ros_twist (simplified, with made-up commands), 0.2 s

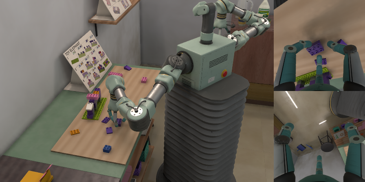R 261 -428 239, 0 0 -100, 37 93 0, 142, tips 0 -82 147, 71 41 147, -71 41 147. L 183 481 40, 0 0 -100, -68 73 0, 50, tips 0 33 147, 29 -16 146, -28 -16 147. Base. Camera -963 1225 1056, 68 -52 -52, -62 -78 -3

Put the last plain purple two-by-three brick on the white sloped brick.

right_twist: {linear: {x: 0.000, y: 0.000, z: 0.000}, angular: {x: 0.00, y: 0.00, z: 0.00}}
right_gripper: {position: 0.142}
right_thumb: {thumb_x: 0.000, thumb_y: 0.000, thumb_z: 0.000}
right_index: {index_x: 0.000, index_y: 0.000, index_z: 0.000}
right_middle: {middle_x: 0.000, middle_y: 0.000, middle_z: 0.000}
left_twist: {linear: {x: -0.001, y: -0.002, z: -0.017}, angular: {x: 0.00, y: 0.00, z: 0.00}}
left_gripper: {position: 0.050}
left_thumb: {thumb_x: 0.000, thumb_y: 0.000, thumb_z: 0.000}
left_index: {index_x: 0.000, index_y: 0.000, index_z: 0.000}
left_middle: {middle_x: 0.000, middle_y: 0.000, middle_z: 0.000}
cmd_vel: {linear: {x: 0.000, y: 0.000}, angular: {z: 0.00}}
